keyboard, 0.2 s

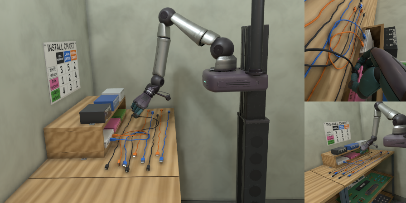R -109 419 1463, -55 83 13, -23 0 -97, 2, tips 19 34 106, 19 57 108, 7 45 63, -10 43 56, -22 42 51. Base. Camera 496, -1 22 97, 100 5 0

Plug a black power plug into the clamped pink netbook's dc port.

> a11 f9 s29 q4 x2
